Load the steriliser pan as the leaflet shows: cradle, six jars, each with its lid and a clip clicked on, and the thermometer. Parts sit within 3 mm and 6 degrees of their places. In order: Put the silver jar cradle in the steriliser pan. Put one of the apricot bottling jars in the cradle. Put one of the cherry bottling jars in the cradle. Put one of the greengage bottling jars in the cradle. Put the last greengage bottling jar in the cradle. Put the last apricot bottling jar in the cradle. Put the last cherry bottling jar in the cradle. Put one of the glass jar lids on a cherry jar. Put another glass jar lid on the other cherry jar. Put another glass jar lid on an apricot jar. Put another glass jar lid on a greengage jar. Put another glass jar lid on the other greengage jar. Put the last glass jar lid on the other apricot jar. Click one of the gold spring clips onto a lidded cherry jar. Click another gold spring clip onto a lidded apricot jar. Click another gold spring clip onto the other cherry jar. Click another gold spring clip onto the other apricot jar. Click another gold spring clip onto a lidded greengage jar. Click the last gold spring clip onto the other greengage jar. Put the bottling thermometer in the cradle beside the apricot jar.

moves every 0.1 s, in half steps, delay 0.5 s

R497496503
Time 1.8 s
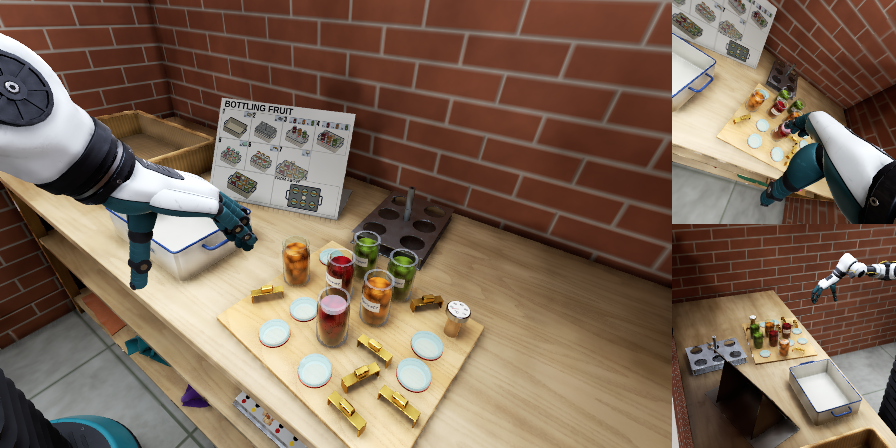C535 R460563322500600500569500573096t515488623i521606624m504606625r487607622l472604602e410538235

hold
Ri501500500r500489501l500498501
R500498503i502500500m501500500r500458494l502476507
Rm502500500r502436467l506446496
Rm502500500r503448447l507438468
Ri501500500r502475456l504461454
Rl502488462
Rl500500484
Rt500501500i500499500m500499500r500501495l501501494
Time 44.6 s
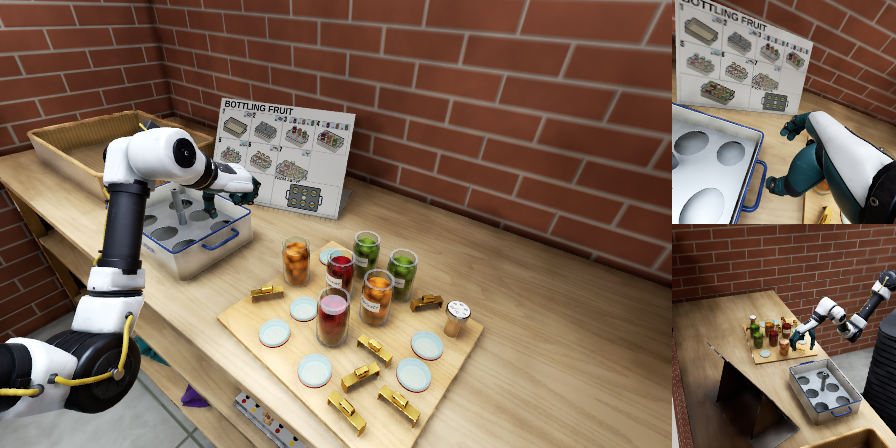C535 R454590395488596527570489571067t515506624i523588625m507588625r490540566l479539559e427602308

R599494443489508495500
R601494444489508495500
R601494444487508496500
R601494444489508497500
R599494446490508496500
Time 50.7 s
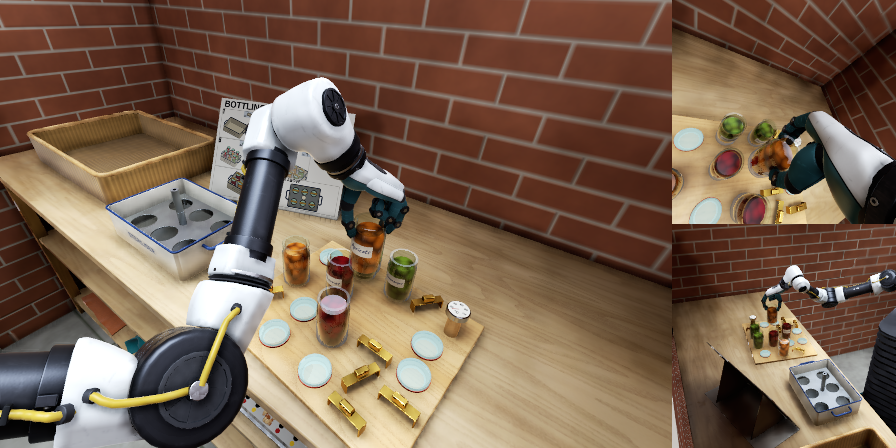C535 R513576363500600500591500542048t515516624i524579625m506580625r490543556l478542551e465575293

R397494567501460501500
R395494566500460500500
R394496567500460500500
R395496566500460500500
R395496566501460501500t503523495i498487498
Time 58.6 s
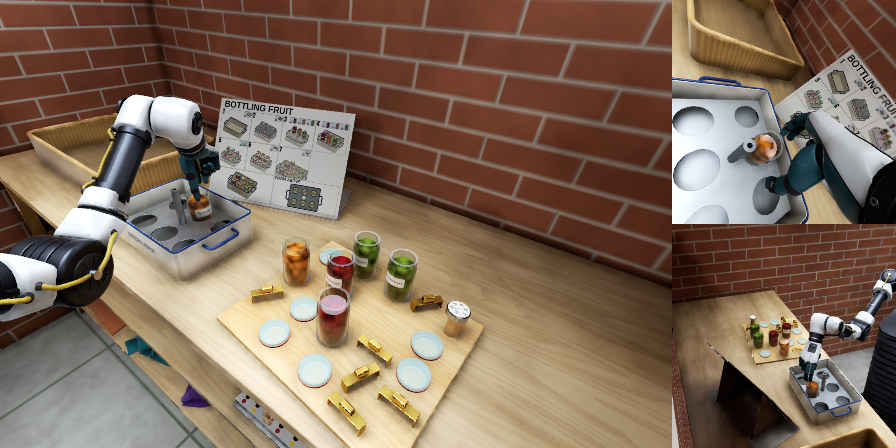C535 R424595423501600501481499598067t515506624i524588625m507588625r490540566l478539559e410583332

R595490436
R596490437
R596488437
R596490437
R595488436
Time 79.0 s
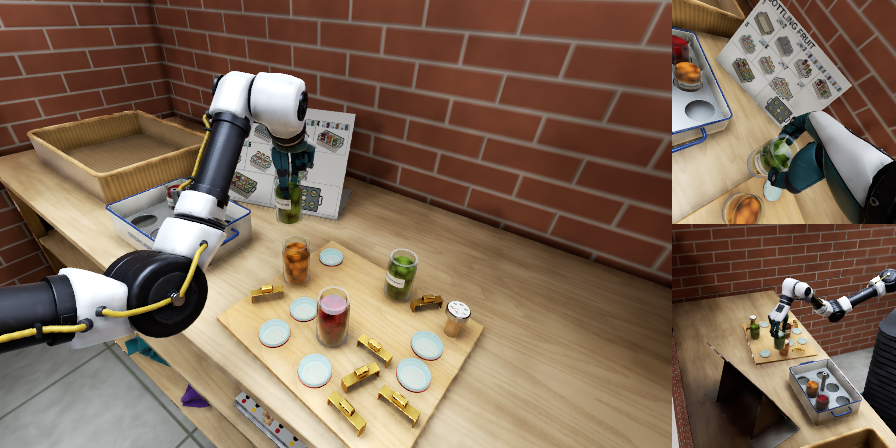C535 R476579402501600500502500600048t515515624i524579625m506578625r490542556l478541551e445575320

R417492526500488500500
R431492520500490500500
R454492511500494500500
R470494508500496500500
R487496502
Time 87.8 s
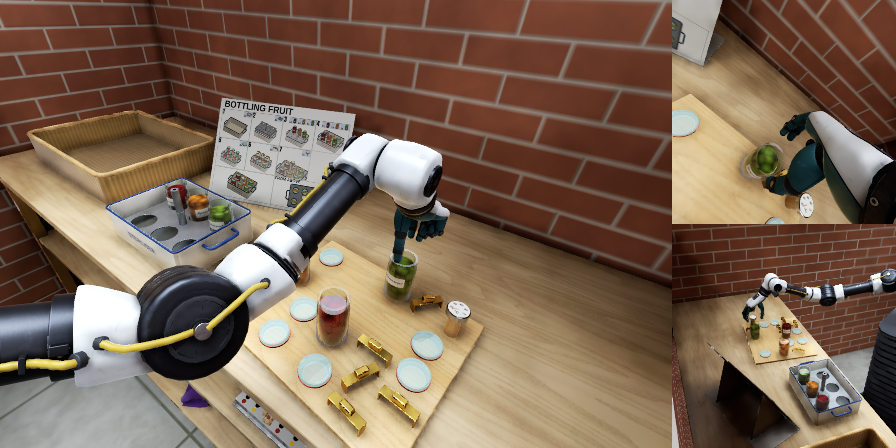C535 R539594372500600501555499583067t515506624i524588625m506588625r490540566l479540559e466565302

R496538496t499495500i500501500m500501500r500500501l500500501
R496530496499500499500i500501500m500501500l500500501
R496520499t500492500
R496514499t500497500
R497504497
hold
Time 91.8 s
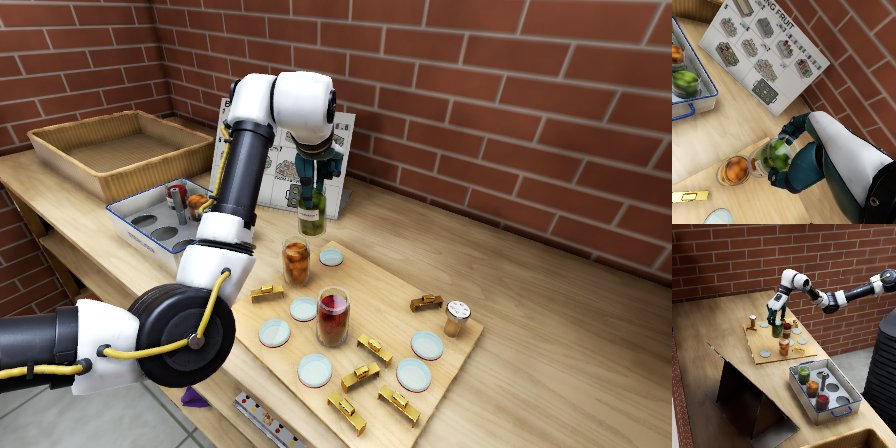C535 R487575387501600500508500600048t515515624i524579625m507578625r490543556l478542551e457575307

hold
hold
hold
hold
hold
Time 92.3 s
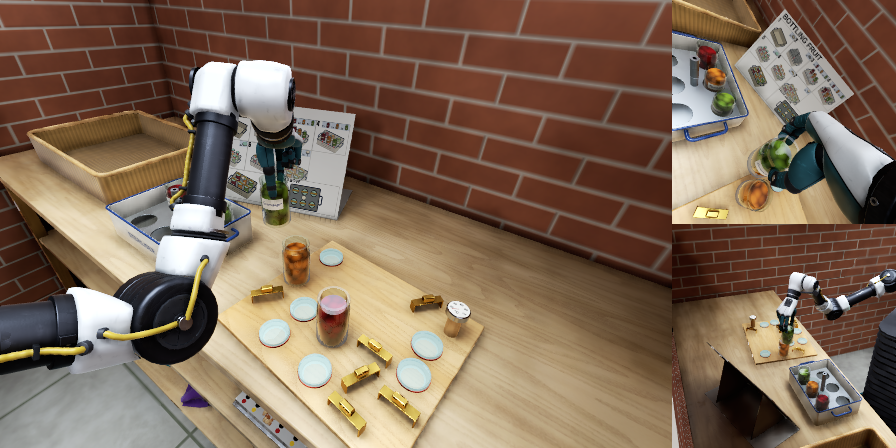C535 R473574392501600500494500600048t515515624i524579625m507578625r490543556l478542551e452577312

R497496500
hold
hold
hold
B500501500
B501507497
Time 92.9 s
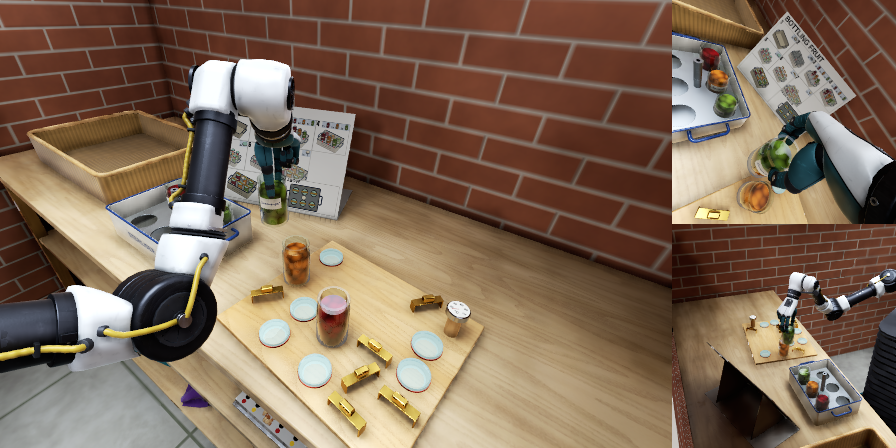C535 R472574392500600499493501600048t515515624i524579625m507578625r490543556l478542551e451577313

R497492497 B502519492
B503534486
R486490500501500499500 B504547481
B506557476
B507563474
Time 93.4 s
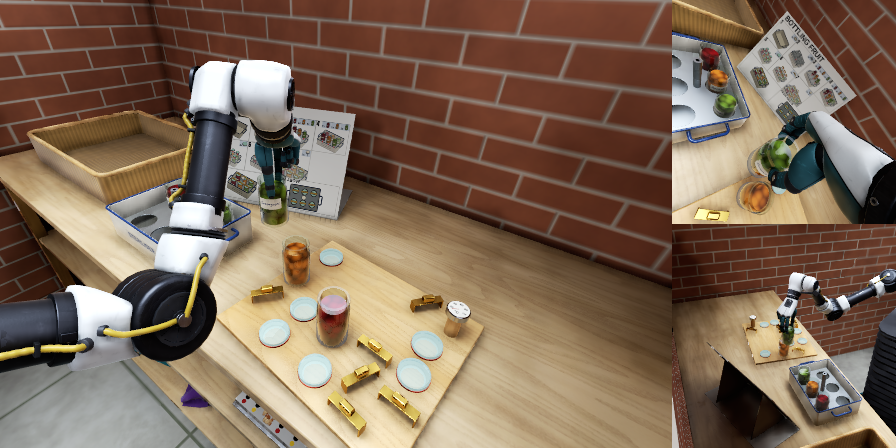C535 R472574392500600499494501600048t515515624i524579625m507578625r490543556l478542551e450577313

B507565473
R506498497 B506564474
B506558476
B505550479
B504539483
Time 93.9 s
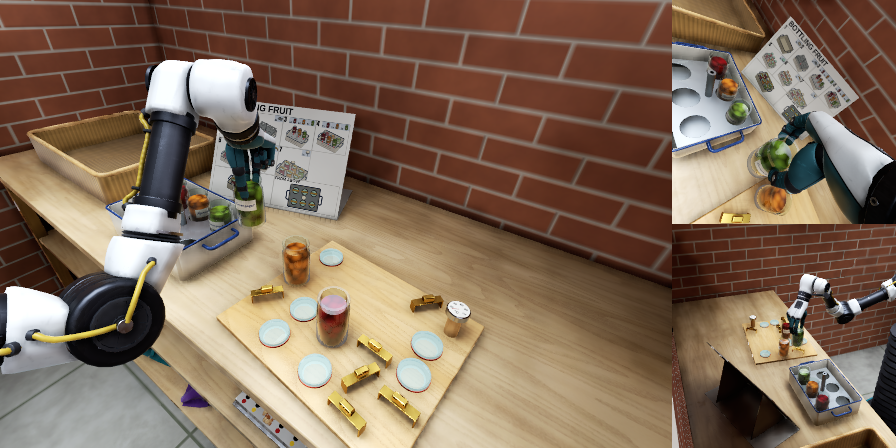C535 R456574389501600500500500600048t515515624i524579625m507578625r490543556l478542551e430577312

B502525489
B501512495
hold
hold
hold
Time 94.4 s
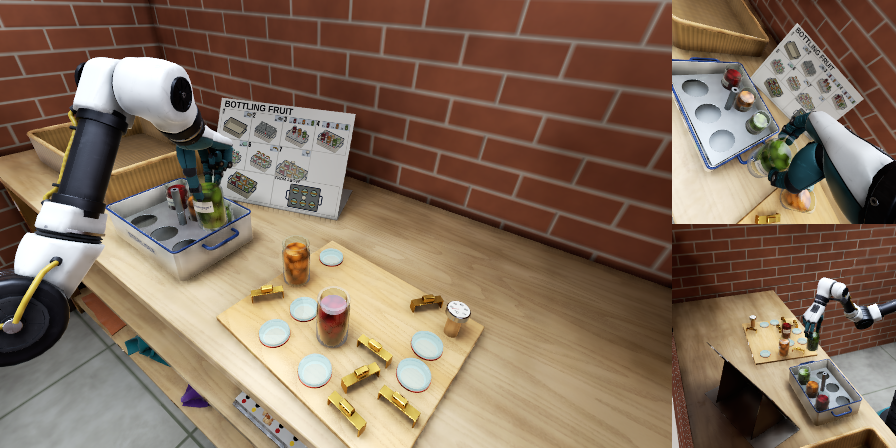C535 R439574386500600500509500600048t515515624i524579625m507578625r490543556l478542551e408577310

hold
hold
hold
hold
hold
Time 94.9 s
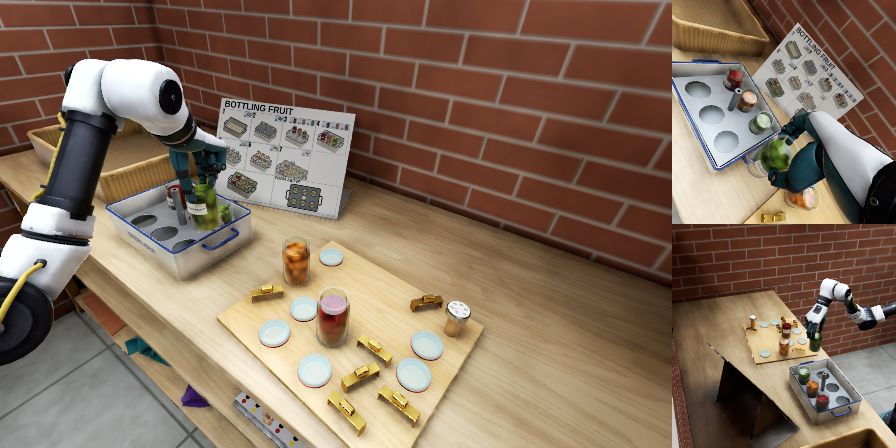C535 R439575385500600500510500600048t515515624i524579625m507578625r490543556l478542551e405577310

hold
hold
R489494503500498500500
R479496507500494500500
R464500515500488500500
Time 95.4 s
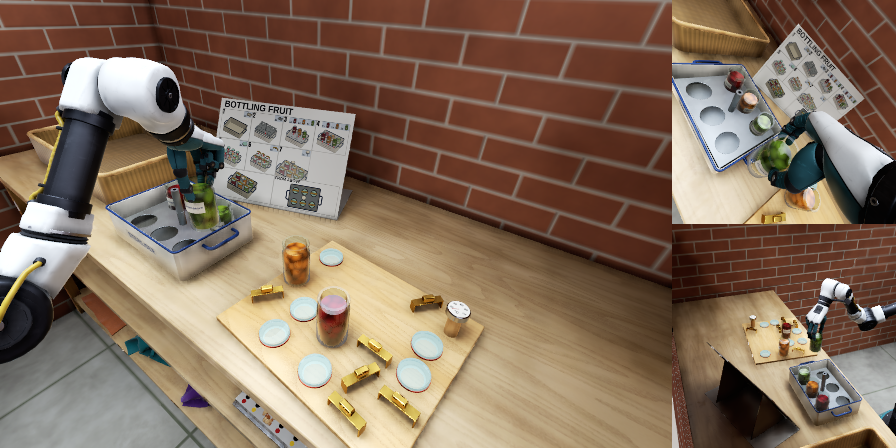C535 R438574386500600500510500600048t515515624i524579625m507578625r490543556l478542551e405577311

R449504521500484500500
R437506528500480500500
R434506531500480500500
R441504527500482500500
R452502521500486500500
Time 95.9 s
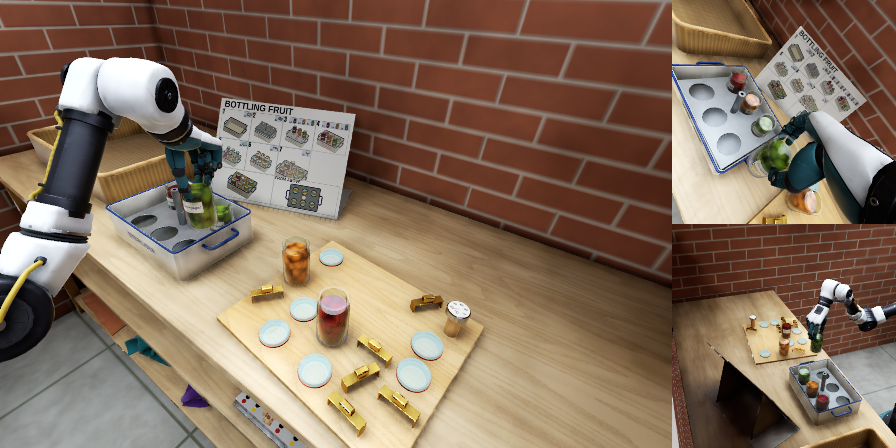C535 R435575387500600500506500600048t515515624i524579625m507578625r490543556l478542551e403578312

R466500512500490500500
R479498507500492500500
R490496502
R494494500
hold
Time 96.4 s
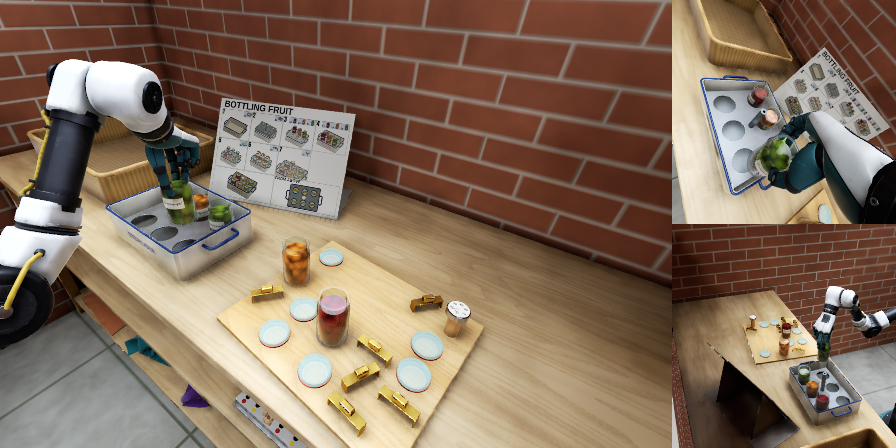C535 R422577394500600500491500600048t515515624i524579625m507578625r490543556l478542551e395581319

hold
hold
R497504497
R497516497503500500500
R499538499
R499556499501500501500
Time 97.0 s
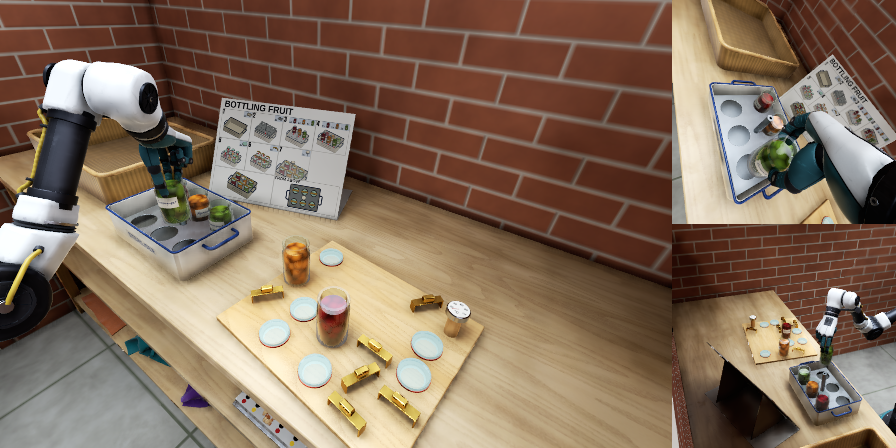C535 R419578395500600499487501599048t515515624i524579625m507578625r490543556l478542551e394581321

R500572497
R500578497501502501500
R499568499
R497556497
R496538499
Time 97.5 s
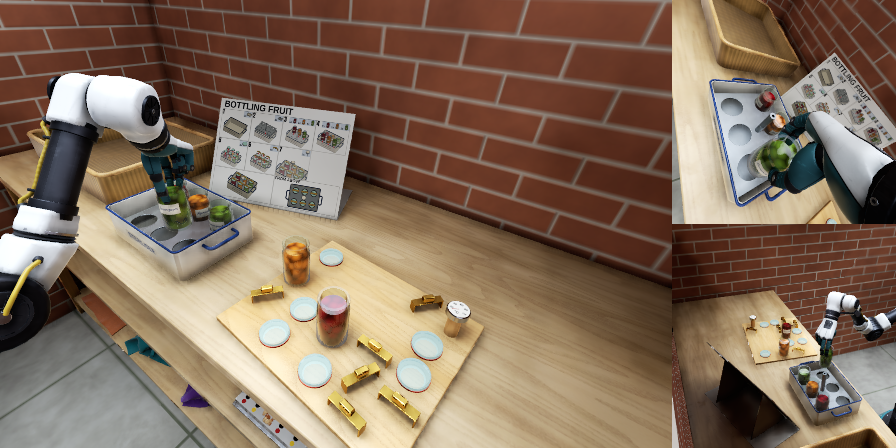C535 R419585396500600501487499599048t515515624i524579625m507578625r490543556l478542551e394585317

R496526499
R496516499
R499510499
hold
hold
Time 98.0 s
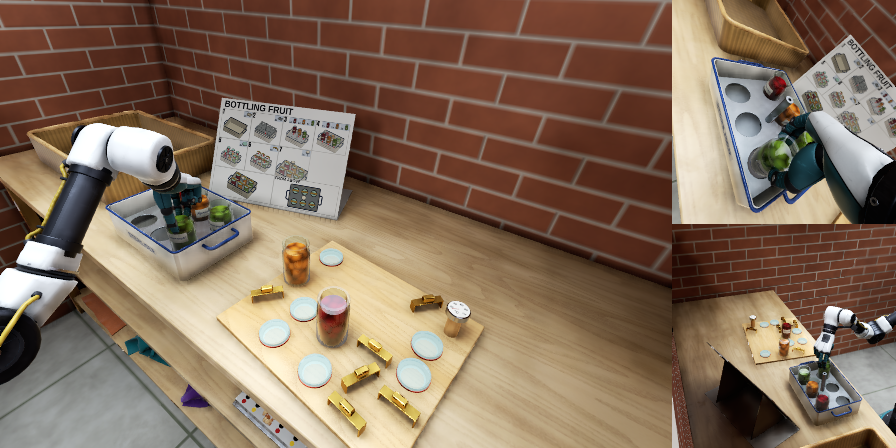C535 R419602395499600501488499599048t515515624i524579625m507578625r490543556l478542551e392593311

hold
R496496499t502518497i498490499m500491498
Rt501506500i499497500m500497500
Rt500499500i500501500m500501500
Rt500497500i501503500m500503500
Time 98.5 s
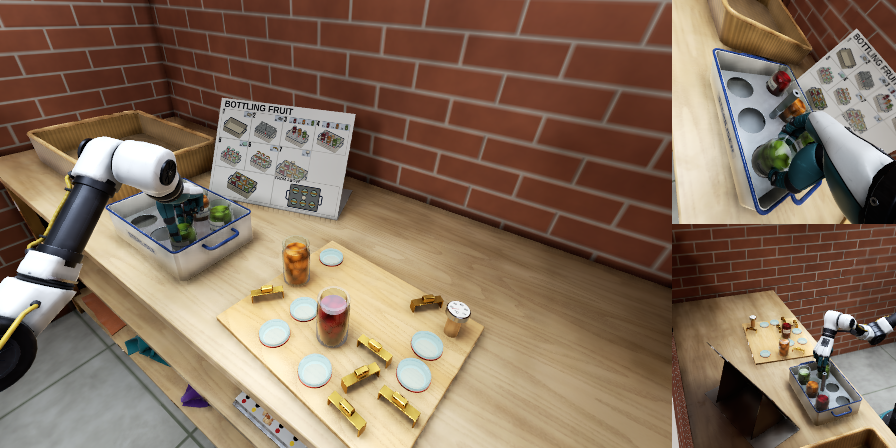C535 R419606396499600501488499599048t515515624i524579625m507578625r490543556l478542551e391594310

Rt500496500i500504500m500505500
hold
Ri500501500m500502500r500499502l500499501
Rr500498504l500499504
Rr501496505l500499503
Rt500501500i499500500r500498506l501499505
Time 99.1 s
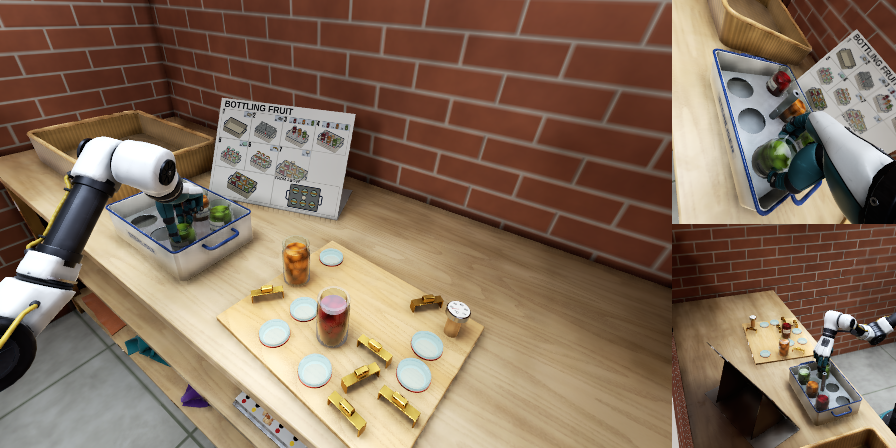C535 R419606396499600501488499599054t515512625i525582625m507581625r490543556l478542551e391594310

Rr500500504
Rr500501503l500500503
Rr500500502l500500502
Rr500500502
R497490497t500499500i500501500m500501500r500500502
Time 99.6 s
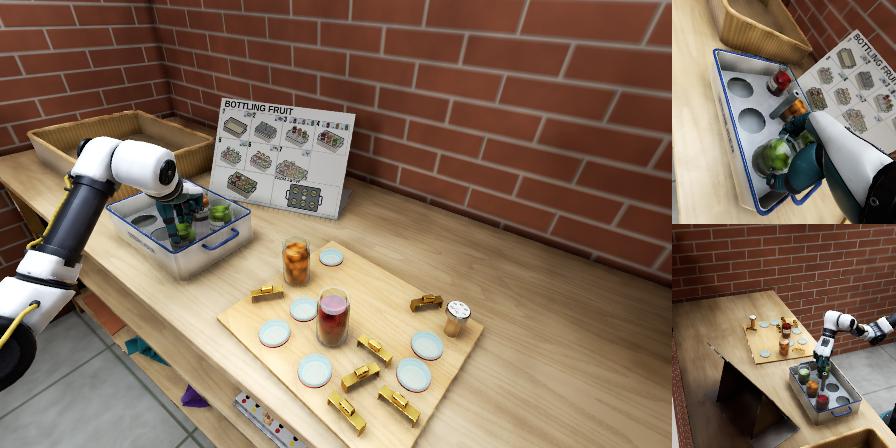C535 R419606396499600501488499599058t515510625i524583625m507583625r490540561l478540555e391594310

R497478497l501500501
R503462497t500495500i500505500m500505500
R511446497500504500500i500505500
R531446491500512500500l500499501
R559458485500520500500
R584476479500530500500
R601484475499536499500
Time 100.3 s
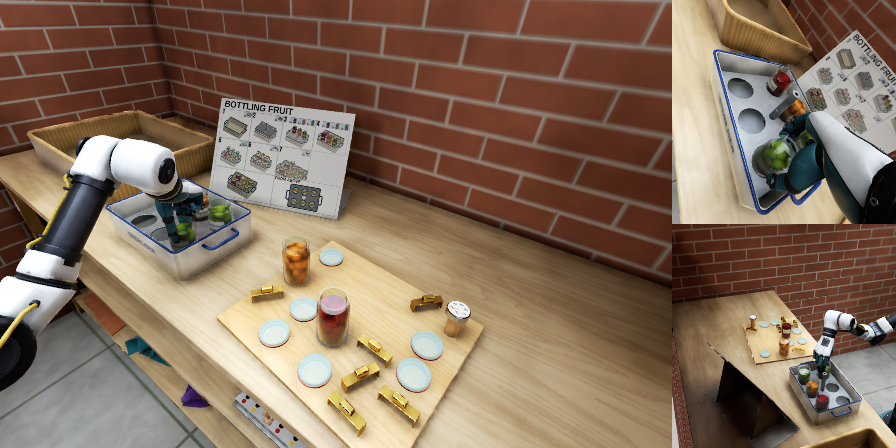C535 R419604395499600501488499599059t515510625i524584625m507584625r490540566l479540559e392593310

R611484474499540499500
R614484474500540497500
R613484472501540499500
R613484472501540499500
R613484472499540499500
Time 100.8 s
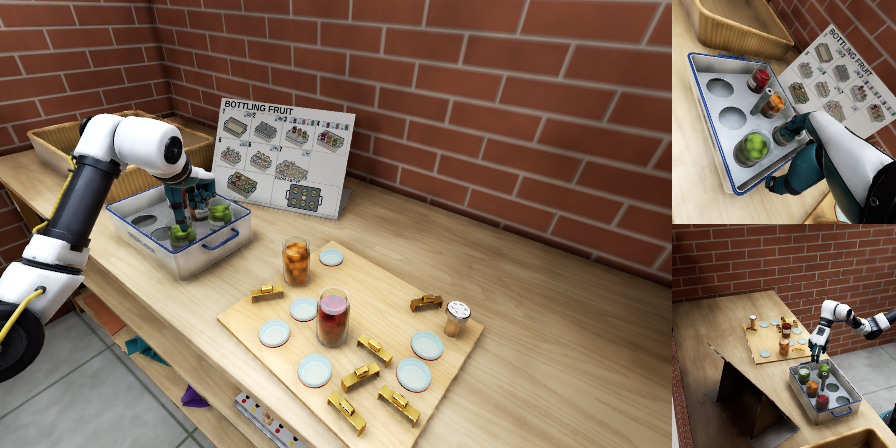C535 R430595393499600501500499600067t515506625i524588625m507588625r490540566l479539560e398588310

R608486474499540499500
R600488477500536497500
R583492480500530497500
R562500485500522497500
R537510491500514497500
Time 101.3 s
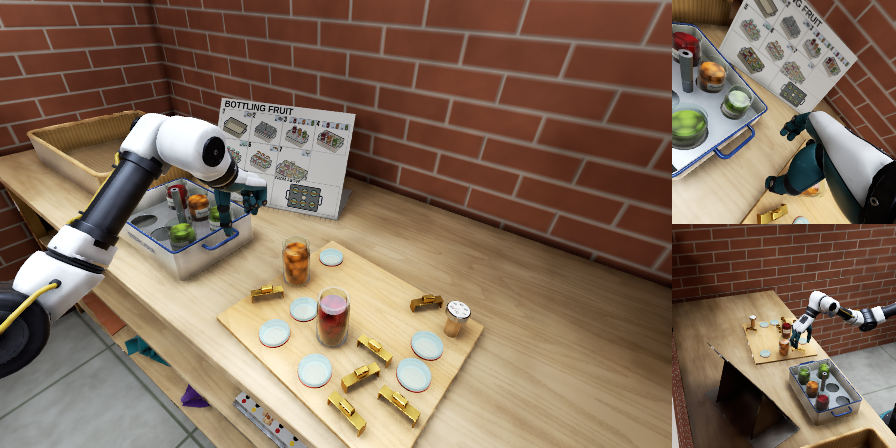C535 R461592386499600501537499593067t515506625i524588625m507588625r490540566l479539560e407576309

R517514494500508497500
R503510497
R499504499
hold
hold
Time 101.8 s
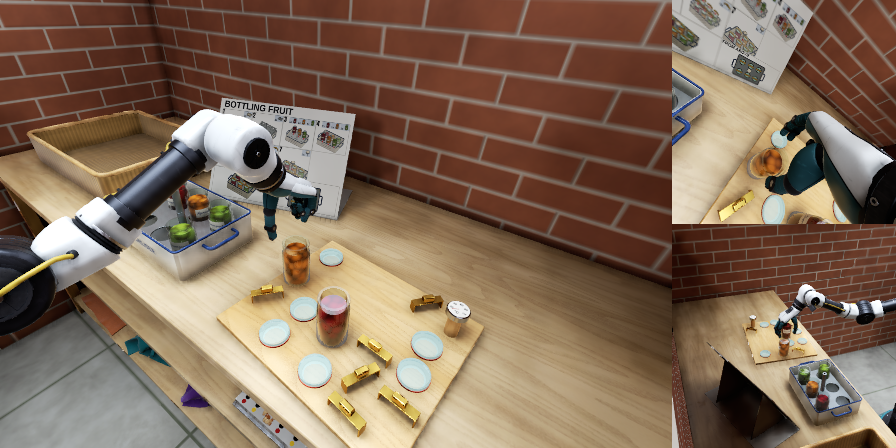C535 R483591381499600501559500580067t515506625i524588625m507588625r490540566l479539560e409565314

hold
hold
hold
R496494496
hold
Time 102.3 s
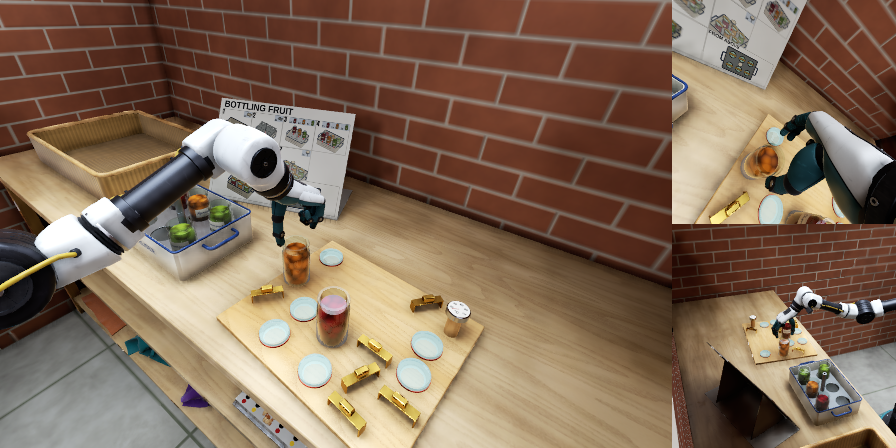C535 R485594381500600501561499579067t515506625i524588625m507588625r490540566l479539560e408566314

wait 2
R494504497
R494514497t500506500i500497500m500497500l500500499
R496530496t500502500l501500500
R497540497t500508500i500496500m500495500r500500499l500500499
R497538497t500499500i500499500m500499500r500500501l501500500
R496530499
R496518499500500500500r500500501l500500501
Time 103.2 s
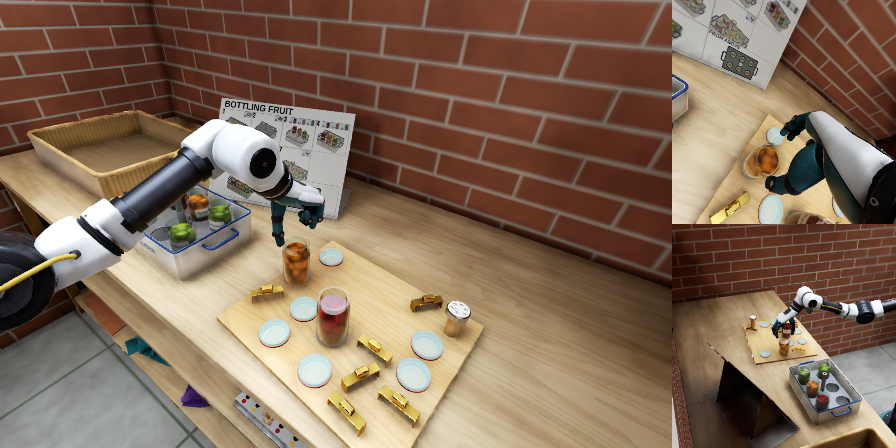C535 R484595381500600501561499579066t515507625i524588625m507588625r490540566l478539560e408567314

R494512497m500501500
hold
hold
hold
R497496497t500504500i500495500m500495500
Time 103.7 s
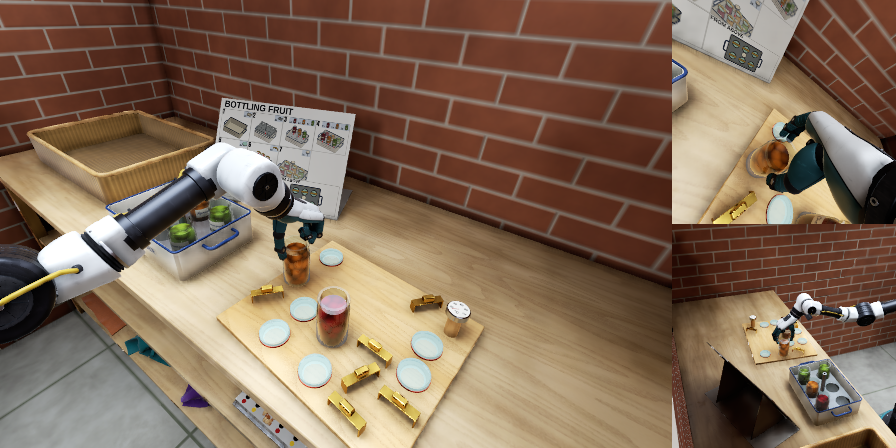C535 R484604380500600500561500579061t515509625i524585625m507585625r490540567l479539559e408570313

hold
Ri500495500m500495500
Rt500504500i500495500m500495500
Ri500499500m500499500
Rt500502500i500499500m500498500
Rt500511499i500495500m500494499r500500497l500501498
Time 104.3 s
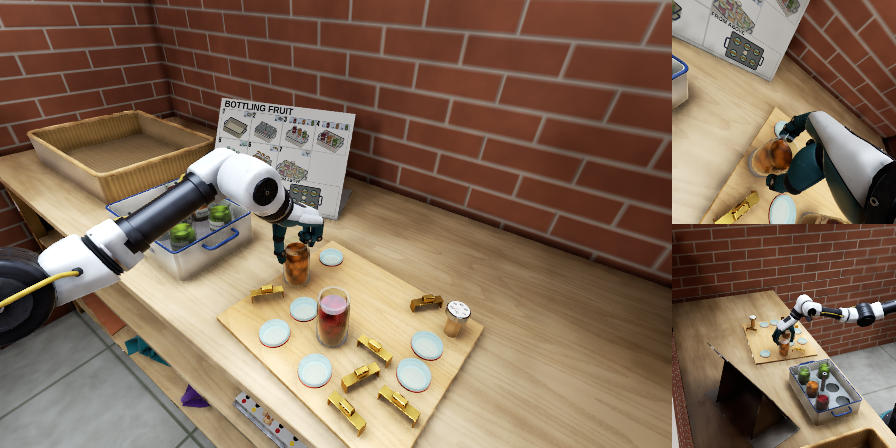C535 R484605380500600500561500579056t515511625i524581625m507582625r490540567l478539560e407570313

Rt501520497i499490499m499490498l501500497
Rt501522496i499488498m499488497r500500497l501501497
Rt501524496i499486498m500486497r500500497l501501497
Rr500500497
Rm500486497r500500497l500500498
Rt502524495r500500497l500500498
R496494499
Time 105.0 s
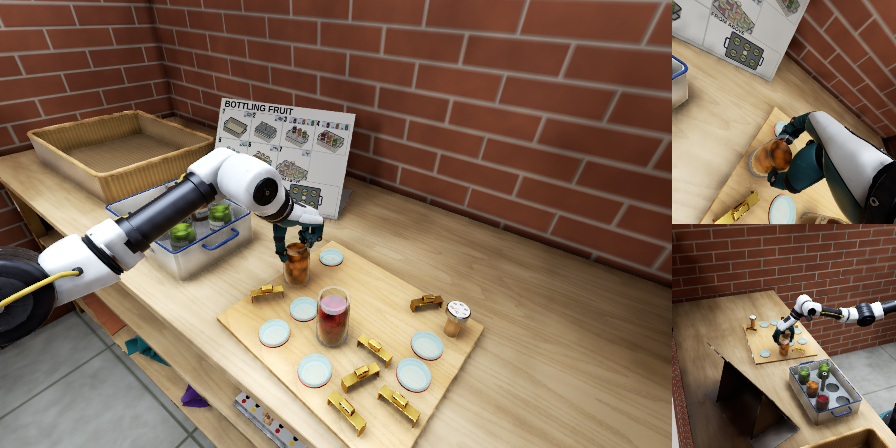C535 R484605380500600500561500579050t515514625i524579626m506579625r490540564l479539557e407570313

R496486499r500501497l500501498
R490472499500502500500
R476450505500506500500
R456434511501510499500r499501498l500501498
R431428520501514499500
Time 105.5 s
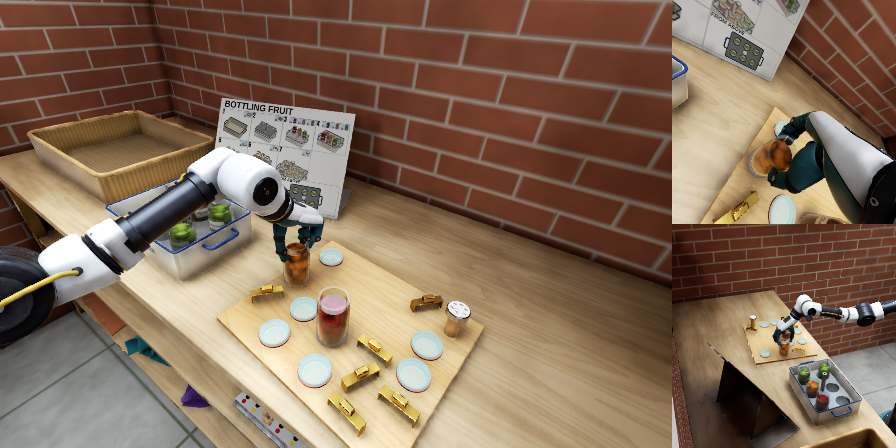C535 R484605380500600500561500579049t515514625i524578626m506579626r490540559l479540554e407570313

R410432524500520500500
R399434530499524501500
R396436533499524501500
R402438530500522500500
R410446527500522500500
